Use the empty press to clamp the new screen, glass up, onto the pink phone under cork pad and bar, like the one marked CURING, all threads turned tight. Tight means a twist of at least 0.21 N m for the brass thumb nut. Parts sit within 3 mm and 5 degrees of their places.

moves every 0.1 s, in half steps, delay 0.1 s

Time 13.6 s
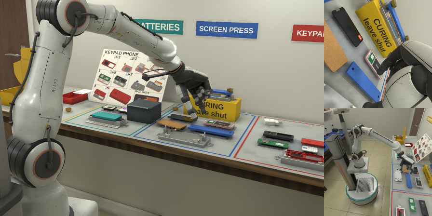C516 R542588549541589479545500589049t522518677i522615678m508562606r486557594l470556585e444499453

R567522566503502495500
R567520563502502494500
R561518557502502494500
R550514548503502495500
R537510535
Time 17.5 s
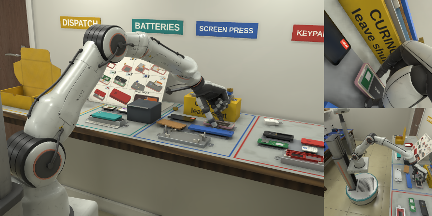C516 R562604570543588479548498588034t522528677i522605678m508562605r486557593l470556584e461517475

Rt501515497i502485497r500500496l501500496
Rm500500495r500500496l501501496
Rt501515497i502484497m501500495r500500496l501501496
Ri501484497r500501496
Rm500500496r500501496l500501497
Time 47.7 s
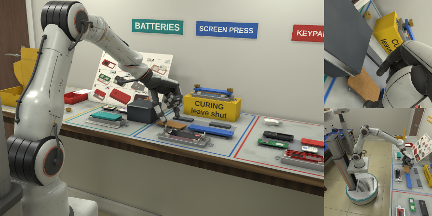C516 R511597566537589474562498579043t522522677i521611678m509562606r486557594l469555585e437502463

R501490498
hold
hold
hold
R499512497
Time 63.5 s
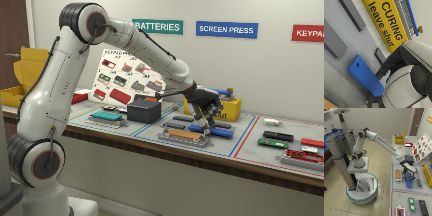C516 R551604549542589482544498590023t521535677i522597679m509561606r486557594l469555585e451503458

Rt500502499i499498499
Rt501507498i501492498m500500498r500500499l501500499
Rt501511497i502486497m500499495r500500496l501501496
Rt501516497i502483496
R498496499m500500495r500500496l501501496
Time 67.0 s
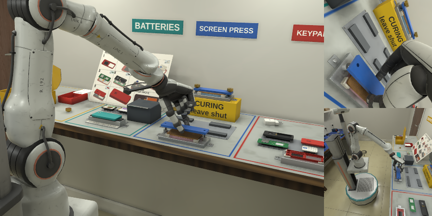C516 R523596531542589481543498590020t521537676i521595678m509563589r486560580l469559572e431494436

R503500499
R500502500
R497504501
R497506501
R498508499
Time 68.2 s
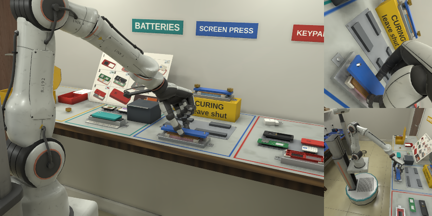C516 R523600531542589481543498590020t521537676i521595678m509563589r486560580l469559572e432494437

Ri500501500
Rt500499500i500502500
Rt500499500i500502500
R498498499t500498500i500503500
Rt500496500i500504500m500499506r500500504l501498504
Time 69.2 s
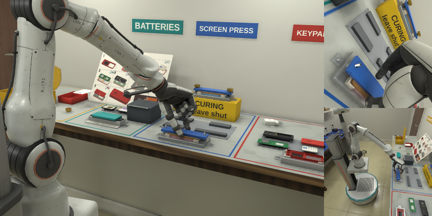C516 R523599531542589481543499590029t521531677i521602678m509562601r486557590l469556580e432494437

R497450501m500500503r500500503l501500502
R490428505r500500503l501500502
R472424515500498500500m500500503l501500502
R449440529500494500500i500499500l500500502
R434466537500488500500l500499502
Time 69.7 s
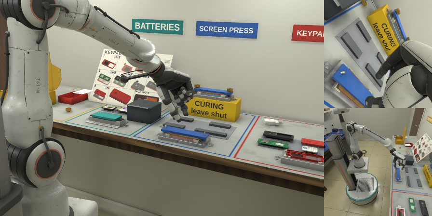C516 R517583535542589483541498591029t521532677i521602678m509561604r486557594l470556583e427493431

R433484538499478502500
R429496538499474502500
R416500547501474503500l501500500
R406502552501474503500
R406502552499476502500
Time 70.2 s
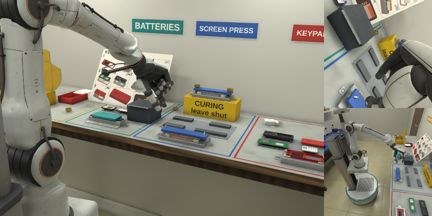C516 R496581548545589492520499598028t521532677i521601678m509562605r486557594l470556584e425493429

R406502552501476503500
R408502553501476503500
R405500554501474503500
R405500554501474503500
R409502551501476503500
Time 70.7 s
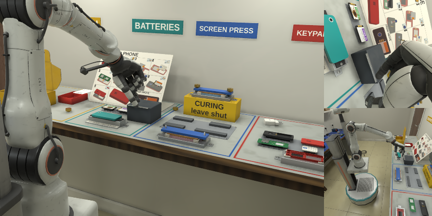C516 R470581563546589502497500600028t521532677i521601678m509562605r486557594l470556584e425493432

R409502551501476503500
R405502554501476503500
R405500554501474503500
R407500555501474503500
R408500553501476503500
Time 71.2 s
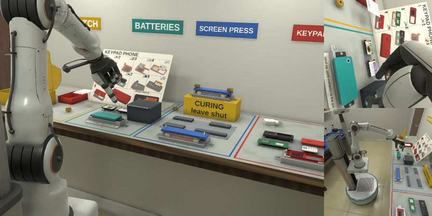C516 R445581579544589511475501597028t521532677i521601678m509562605r486557594l470556584e425494441

R408500553501476503500
R408500553502474504500
R408500553502474504500
R409502551501476503500
R410502552501476503500
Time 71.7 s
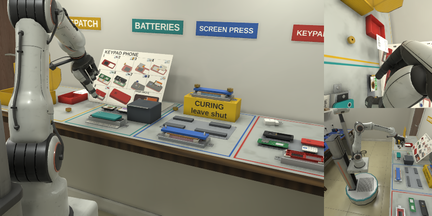C516 R419581594540589520453501588028t521532677i521601678m509562605r486557594l470556584e422497454

R409500554501476503500
R421500547501474503500
R438500534501470503500
R449512529502474504500
R443534535
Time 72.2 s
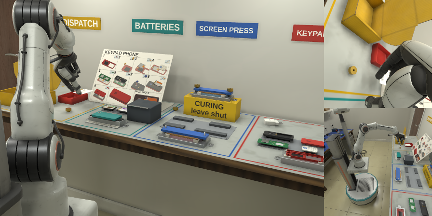C516 R398582606534590528433501575028t521532677i521601678m509562605r486557594l470556584e418502466

R449554532
R470560517
R492546505
R500530500
R501514498
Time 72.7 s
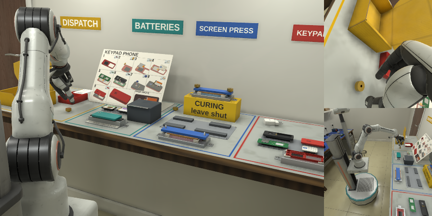C516 R391595611533590529433501574028t521532677i521601678m509562605r486557594l470556584e415507473

hold
hold
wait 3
R504498498
hold
hold
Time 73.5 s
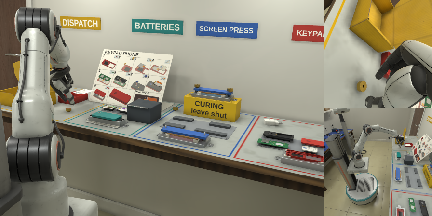C516 R391596611533590529433500574028t521532677i521601678m509562605r486557594l470556584e415507473

hold
R498510496t500501500i500499500
R495524492
R497534493
R499536494i500499500
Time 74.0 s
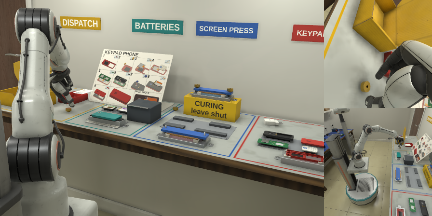C516 R390601610533590529433500574027t521532677i521601678m509562605r486557594l470556584e414507474

R499528497
R501516498
hold
hold
R501498498
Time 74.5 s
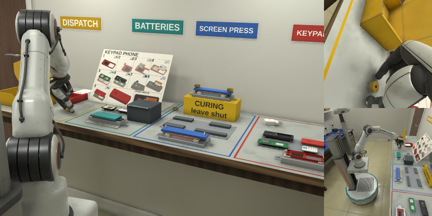C516 R390606610533590529433500574027t521532677i521601678m509562605r486557594l470556584e414508476

hold
Rt500502500i500496500
Rt500505500i500494500
Ri500494500
Rt500504500i500494500
Rt500504500i500494500
Rt500504500i500493500
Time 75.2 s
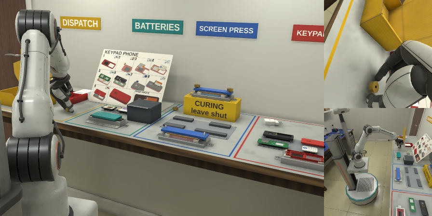C516 R390605610532590529433500574018t522538677i521593679m509562605r486557594l470556584e414508476

Rt500504500i501493499
Rt500504500i501493499
Rt500504500i501493500
Rt500501499i500497499
Rt500505498i500495498m500500498r500500497l500500498
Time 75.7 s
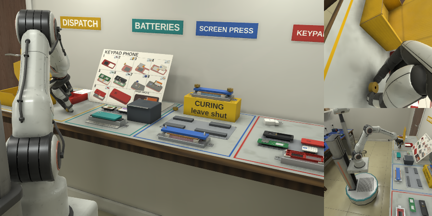C516 R390605610532590529433500574012t522541677i522587679m509562605r486557594l470556584e414508476

Rt500509497i501492496m500500495r500500496l501500496
R502494497i501493498r500500496
R502480497t500506499i501494499m500500495r500500496l501501496
R501460498t500503500i500497500m500500496r500500496l501501496
R501434498t500504500i500496499m500500496r500500496l500501497
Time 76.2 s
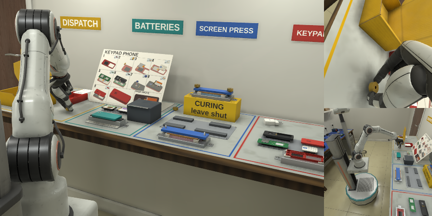C516 R390602610532590529433500574011t522542676i522587678m509562598r486557588l470557579e414507474

R505416496m500500496r500501497l500501497
R523410486t501506498i501495498m500500496r499501497
R546420472t501507498i501494498m500501496r499501497l500501498
R566446459499508502500t500507498i501493498m500501496r500501497l500501498
R580476451499516502500t500508498i501492498r500501497l500501498
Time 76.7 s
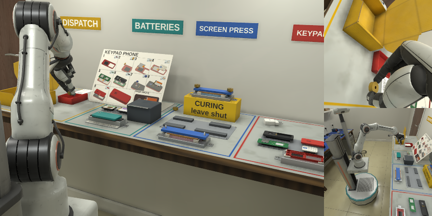C516 R399582605532590529434499575011t522542676i522587678m510563592r486558583l469558575e418501464

R590494448498516499500t500509498i501491497m500501497r500502497l500501498
R593498443498514499500
R594498441498514499500i501490497r499502498
R596498442498514499500r499502499
R594500441498514499500
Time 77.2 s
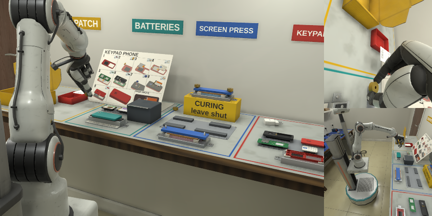C516 R423581590536590525445499583011t522542676i522586678m510564589r485560580l469559573e424496449

R593500443498514499500
R596498442499514497500
R596498442498514496500
R596500442497512498500
R596500442498514499500
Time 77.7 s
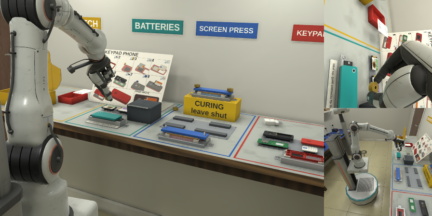C516 R448581574539590520455499589011t522542676i522586678m510564589r485561580l469559573e426494436

R596500442498514499500
R593500443498514499500
R593500443497514498500
R593498443497514498500
R593500443498514499500
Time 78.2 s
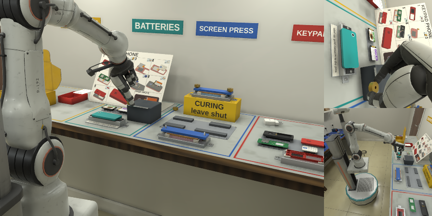C516 R473581559540590515466499594011t522542676i522586678m510564589r485561580l469559573e425493428

R594500444499514497500
R592500444498514499500
R588502447498514499500
R583510451497514498500
R573522456497512498500
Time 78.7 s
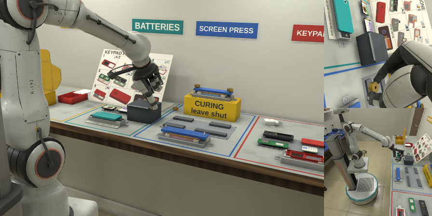C516 R498582544542590510478499598011t522542676i522586678m510564589r485561580l469559573e424493427

R552538469
R531546481
R513536491499502497500
R503522495
R498508499i501492498l500500499
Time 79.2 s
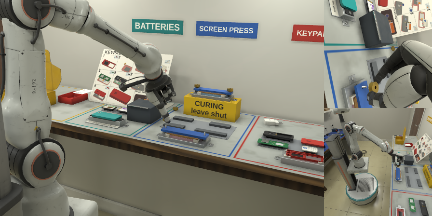C516 R506591539543590508481500598011t522542676i522586678m510564589r485561580l469559573e426493430

R498502499t500505499i501495499
Rt500504499i501496499m500499502r500500501l501499501
Rm499499503r500499503l502499503
Rm499499504
Rr500499502l501499502
